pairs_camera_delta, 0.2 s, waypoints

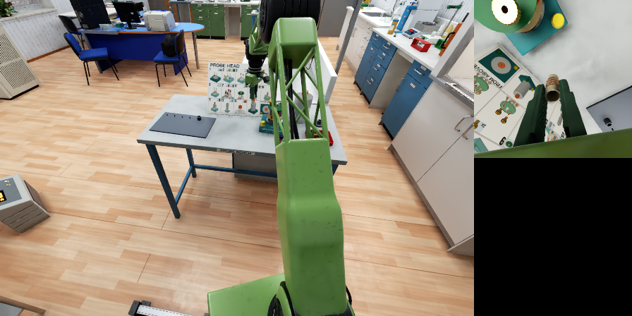R 88 -322 1087, 0 72 69, -54 58 -61, 19. Base. Camera 679, 0 -73 -69

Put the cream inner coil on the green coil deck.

position x=+34 y=-19 z=-33 rotation rx=-0.3 ry=-1.1 rz=-1.0 grip=-3 | base forward=+0 left=+0 turn_left=+0.0
